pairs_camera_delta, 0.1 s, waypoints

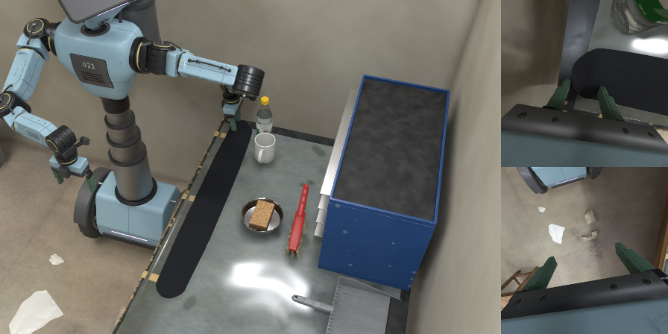R -586 57 1855, 0 68 73, 96 22 -20, 110. L -59 -182 2277, 11 70 71, -29 70 -65, 52. Camera 1569, 0 -68 -73

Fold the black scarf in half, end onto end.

R: position x=+0 y=+0 z=+0 | L: position x=+8 y=-23 z=+6 rotation rx=-0.3 ry=+0.2 rz=+0.6 grip=+1
